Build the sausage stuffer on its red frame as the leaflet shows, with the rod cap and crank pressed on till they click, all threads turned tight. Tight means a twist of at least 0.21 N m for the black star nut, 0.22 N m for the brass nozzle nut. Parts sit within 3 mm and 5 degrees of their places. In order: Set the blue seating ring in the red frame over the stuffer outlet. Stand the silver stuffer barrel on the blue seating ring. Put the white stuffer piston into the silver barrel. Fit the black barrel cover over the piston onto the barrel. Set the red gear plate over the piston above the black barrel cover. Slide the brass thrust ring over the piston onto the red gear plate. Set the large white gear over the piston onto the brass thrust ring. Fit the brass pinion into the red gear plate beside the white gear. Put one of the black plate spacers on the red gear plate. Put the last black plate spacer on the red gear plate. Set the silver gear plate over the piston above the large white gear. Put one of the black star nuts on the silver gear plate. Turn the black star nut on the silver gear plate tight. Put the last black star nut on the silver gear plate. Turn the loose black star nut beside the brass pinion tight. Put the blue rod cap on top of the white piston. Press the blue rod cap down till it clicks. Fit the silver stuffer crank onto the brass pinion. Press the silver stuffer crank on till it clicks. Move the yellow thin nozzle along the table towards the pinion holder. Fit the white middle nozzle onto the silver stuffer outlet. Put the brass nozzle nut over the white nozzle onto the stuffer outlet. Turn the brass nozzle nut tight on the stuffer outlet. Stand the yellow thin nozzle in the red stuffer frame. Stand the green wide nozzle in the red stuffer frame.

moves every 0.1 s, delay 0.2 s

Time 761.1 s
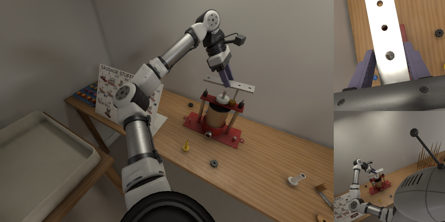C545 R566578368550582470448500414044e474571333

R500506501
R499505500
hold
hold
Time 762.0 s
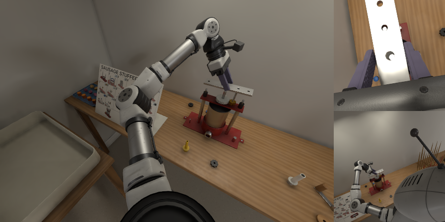C545 R567583368550581470448500414044e473574334

R499516500
R500511500
R500507500
R500506500
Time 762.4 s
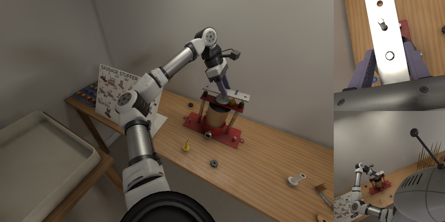C545 R566590368550581470448500414044e472578333

hold
hold
hold
R500503500
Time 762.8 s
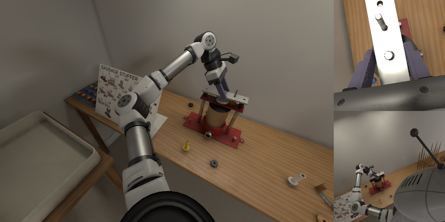C545 R566592369550581470448500414044e471579333

R500507500
R500508500
R499507500
hold
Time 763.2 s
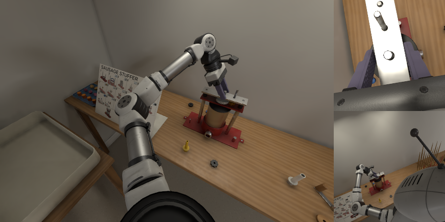C545 R566595369550582470448500414044e471581333

hold
hold
R500501500500501499512
hold
hold
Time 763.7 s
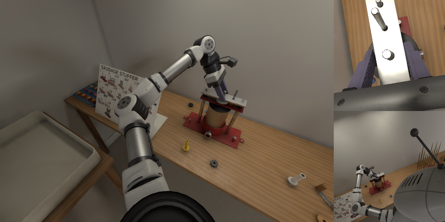C545 R566596369550582470448500414044e471581333

hold
hold
hold
hold
hold
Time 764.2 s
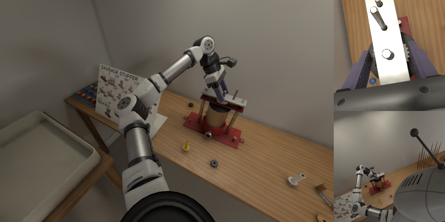C545 R566596369550581470448500415056e471582333

R497494502
R493487504
R489477506
R487471506500500501500
R489471497502501503500
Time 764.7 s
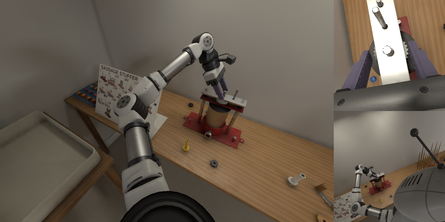C545 R564591370550581470448501415056e471579333

R492479485504502505492
R494497470507503508500
R496514460509504510500
R496525454510505511500
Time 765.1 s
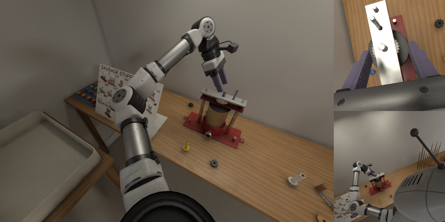C545 R560582367545585472446501416056e470573332

R496529453510506512500
R496530452510506512500
R496530452509506512500
R496531453509506513500
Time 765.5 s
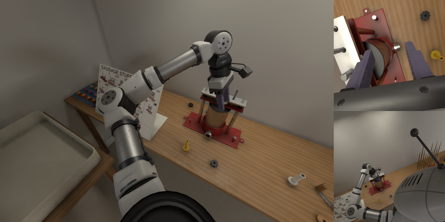C545 R558593348529594483440504420048e462572329

R497532455508506513500
R497535459507506511500
R497536466506505509500
R498535476504503506500
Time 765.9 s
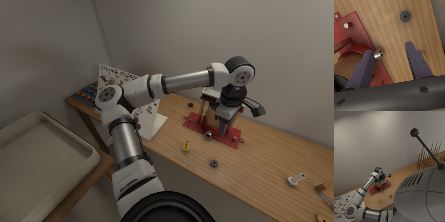C545 R556608326508600495432502427048e462568329

R499534483502502504500
R500534489501502503500
R500534493501501502500
R500535496
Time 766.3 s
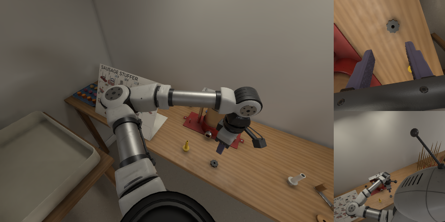C545 R556623318501600500429500430048e465571330

R500535498
R500533500
R500530500
R500521500
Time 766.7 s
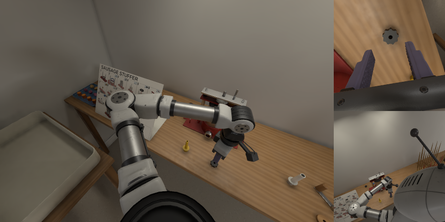C545 R555637317500600500429500430048e465577331

R501513500e501511500
hold
R500502500
hold
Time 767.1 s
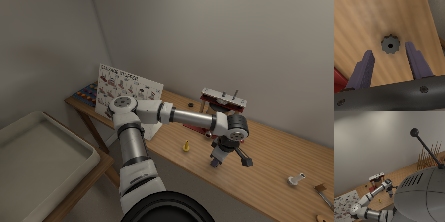C545 R556644317500600500429500430048e465581331

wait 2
R498506501
R497512502
R497517501
R499518501
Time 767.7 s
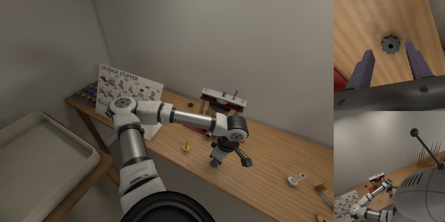C545 R555646317500600500429500430048e465583330

R499516500
R500511500
R500506500
hold
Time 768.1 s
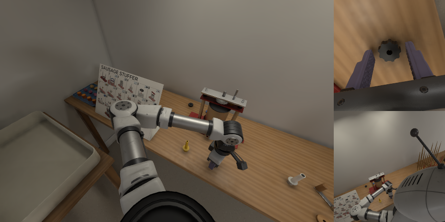C545 R554652317500600500429500430048e464586330

hold
R500500500500500500460
R500500500500500500460
R500500500500500501460
hold
R500500500500500500460
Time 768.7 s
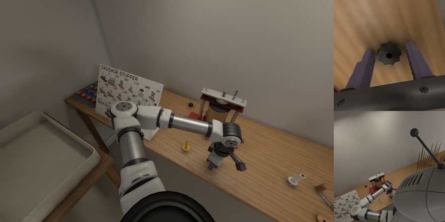C545 R554653317500600500429500430048e465586330

R500500500500500500469
hold
hold
R500493500
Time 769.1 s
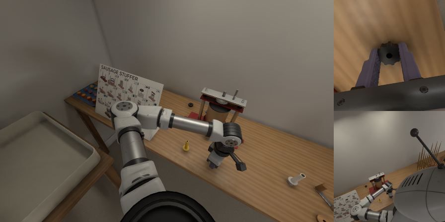C545 R554653317499600500429500430029e465586330

R499485501500499500500
R499478507500493500500
R498474513500486500500
R498471520500478500500
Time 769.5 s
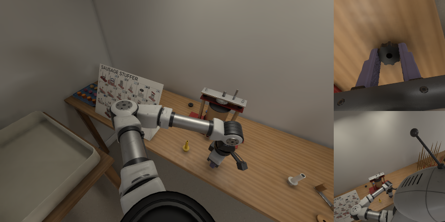C545 R554649318499600500430500429028e464583330

R497470524500473500500
R497469526500470500500
R497469526500470500500
R497469526500470500500e496486498
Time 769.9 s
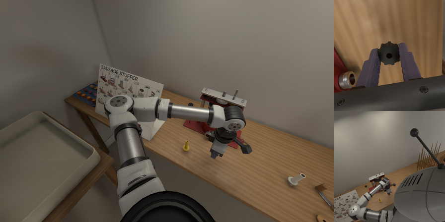C545 R554639325499600500452500412028e463578330

R497470526500470500500e499487499
R497470526500470500500
R497469526500471500500
R497470526500471500500
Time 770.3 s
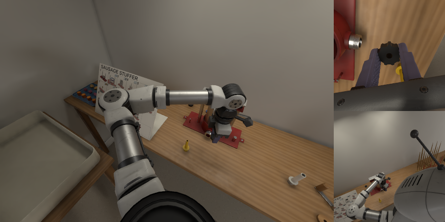C545 R552624337500600500500500400028e462571329

R497469527500470500500
R497469526500470500500
R497469526500471500500
R497470526500471500500
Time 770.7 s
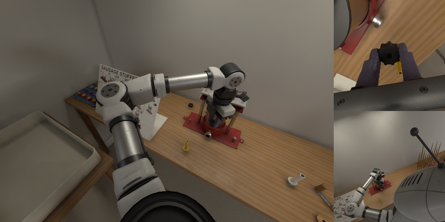C545 R551613347500600499537499407028e463565328

R497470526500470501500
R497469526501470501500
R497469525501471500500
R497470526500471500500
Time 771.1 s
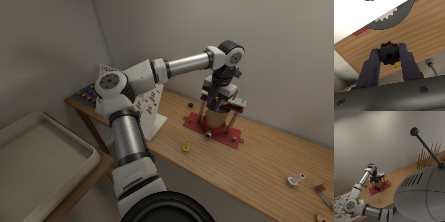C545 R550599359499600499576500435028e467554328

R497470526500471500500
R497472525500472501500
R498477522500474500500
R498491517500480500500
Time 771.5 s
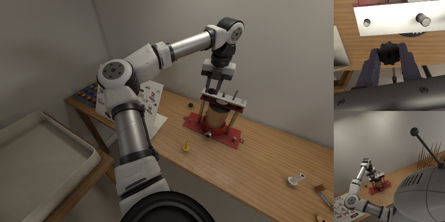C545 R549587369500600499595500467028e471548327

R498505512501487500500
R499511506501493501500
R500510502
R501506500500500500500
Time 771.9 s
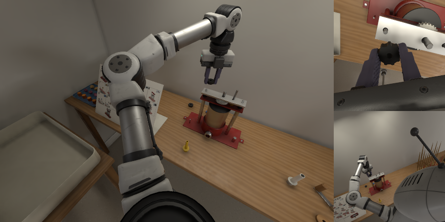C545 R548583376500600499600500497028e475545327

hold
hold
hold
hold
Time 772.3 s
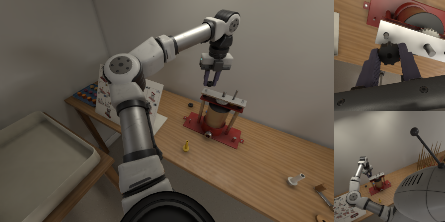C545 R548585377499600499600501499028e474546328

R499504503
R498509506
R498512507
R499513506
R500511504
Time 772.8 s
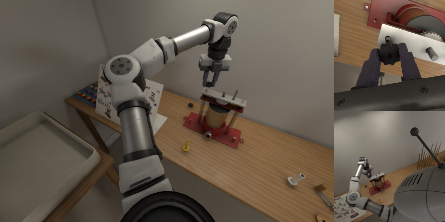C545 R548588379499600499600501499028e474547328

R500509502
R500507500
R500506500
R500504500
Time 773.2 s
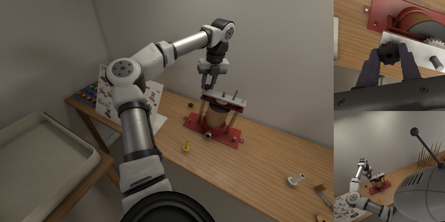C545 R548592380499600499600501499028e474549329

hold
hold
R500500501499521500500
R500500501499543499500e501511503
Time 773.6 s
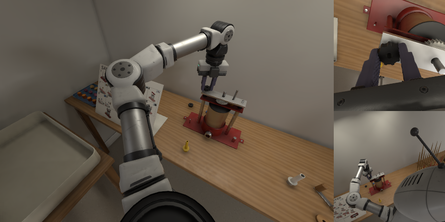C545 R547594380499600499600501499028e474550329

R500500501500554499500
R500500501500554499500
R500500501500554499500
R500500501499555499500
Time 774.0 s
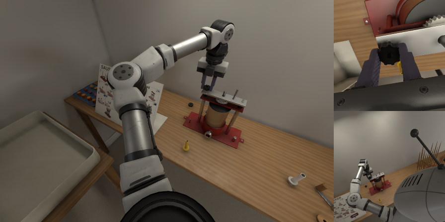C545 R547593380499600499577500436028e474553330

R501500501499555499500e500499500
R501500500499554499500
R500499500499554499500
R500499500499555499500
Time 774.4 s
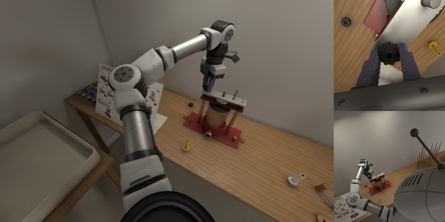C545 R547593380499600500520500402029e474554331

R500499500499555499500e499499499
R500499500499554499500e500493498
R500499500499554499500
R500499500499554500500
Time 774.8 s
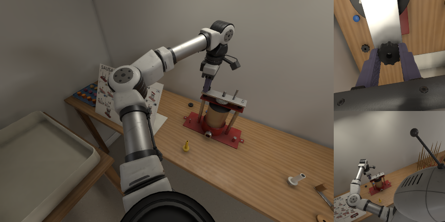C545 R547593380499600500445500417029e474555331

R500499500499554500500e502504502
R500499500499554500500e501495499
R500499500499554500500
R500499500499554500500
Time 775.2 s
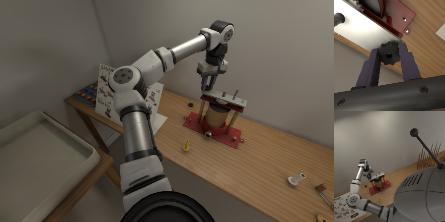C545 R548593380500600499401500489028e474554330

R500499500499554500500
R500499500499551499500
R500499500500533499500
hold
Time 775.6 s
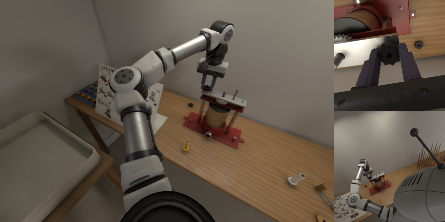C545 R548593380499600499416500554028e474556331

hold
hold
R500499500500500500510
hold
hold
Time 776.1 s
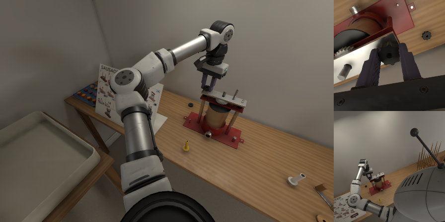C545 R548593380499600499428500569028e474557331

hold
R500500500500488500500
R500500500500466500500
R500500499500450500500
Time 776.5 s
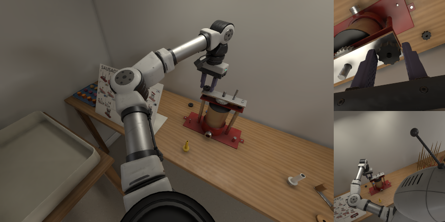C545 R548593380499600499427500568038e474557331

R500500499500444500500
R500500500500443501500
R500500500500443501500
R501500500500443500500
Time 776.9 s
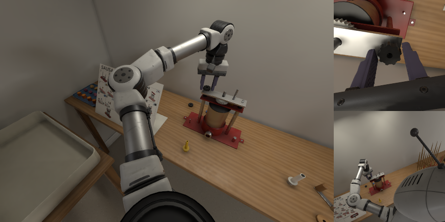C545 R548593380499600499400499494038e474554330

R500500500500443500500
R500501500500443501500e500487495
R500500500501444501500
R500500500501444501500
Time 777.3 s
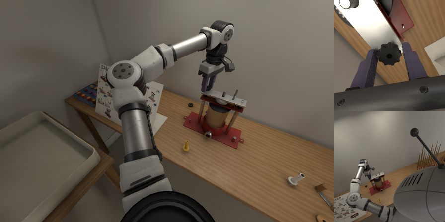C545 R548593380500600499429499430038e474551329

R500500500500443500500
R500500500500443500500
R500500500500443500500e501493497
R500500500500443501500e500500500
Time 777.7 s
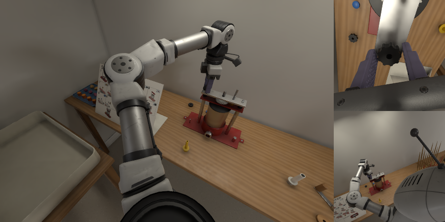C545 R548593380500600499512499401038e475544327

R500500500500443501500
R500500500501444501500e499501500
R500500500501444501500e499502500
R500500500500443500500
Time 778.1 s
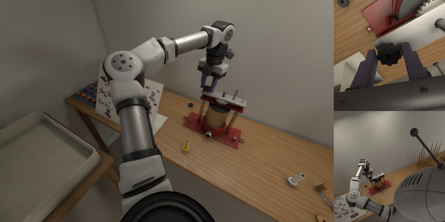C545 R548593380499600499581500441038e475544327

R500499500500443500500e499501500
R500499500500443501500
R500501500500443501500e501497499
R500500500500443501500e500502501
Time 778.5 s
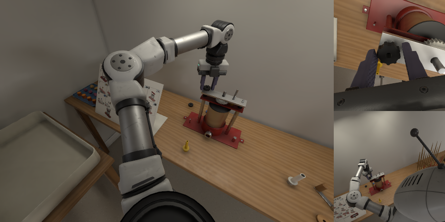C545 R548593380500600499598500519038e475544327

R500500500501444501500
R500500500501443501500e500500500
R500500500500443501500e499502500
R500500500500443500500
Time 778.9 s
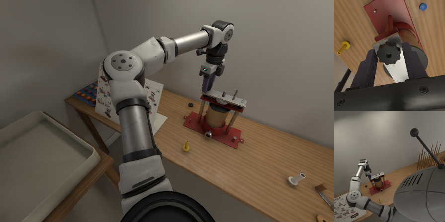C545 R548593380499600499554501584038e475543327

R500500500500443501500
R500500500500456501461
R500500500500478500500
R500500500
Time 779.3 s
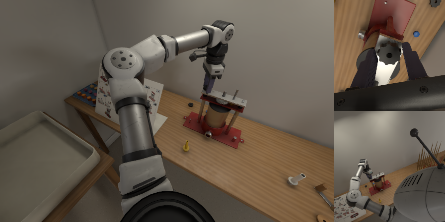C545 R548593380499600499481501598038e475541326

R500500500500499500500
hold
hold
R500500499500513500500
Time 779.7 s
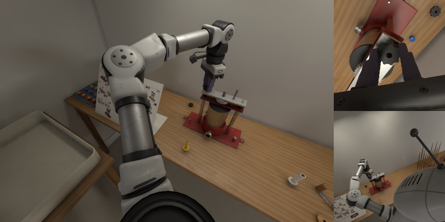C545 R548593380500600499475501597029e475540326

R500500499500534500500
R500500499500550499500e497515506
R500500500499556499500
R500500500499557499500
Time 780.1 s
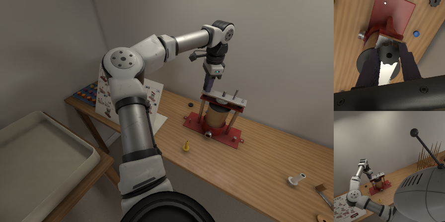C545 R548593380499600499515501599029e475543327

R500499500500557499500
R500499500500557499500
R500499500499557499500
R500499500499557499500
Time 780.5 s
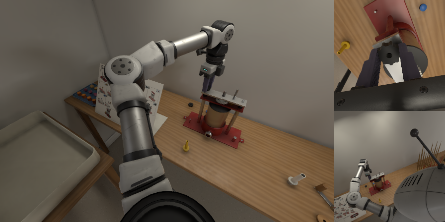C545 R548593380499600499583501556029e474548328

R500499500500557499500
R500499500500557499500
R500499500499557499500
R500499500499557499500
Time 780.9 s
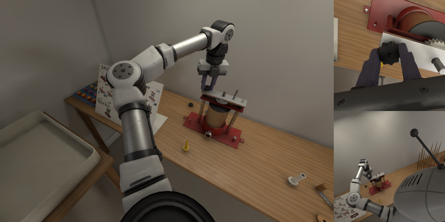C545 R547593380499600499599501488029e474551329

R501499500499557498500
R501499500499557498500e500499500
R501499500499557499500
R501499500499557499500
